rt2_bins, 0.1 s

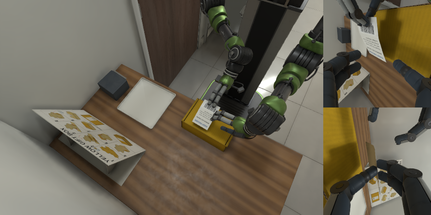R 483 -16 159, 98 -3 -18, 18 1 98, 0, tips 0 -7 144, 12 6 146, -12 6 146. L 556 51 175, -6 -76 -65, 1 65 -76, 54, tips 0 36 145, 12 -35 147, -12 -35 146. Base. Camera 930 103 979, -34 -32 -88, -55 83 -9

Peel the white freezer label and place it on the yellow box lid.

0 127 127 122 128 132 129 255 128 128 128 128 128 128 128 128 128 128 127 127 128 128 128 144 128 128 128 128 128 128 128 128 128 128 128 128
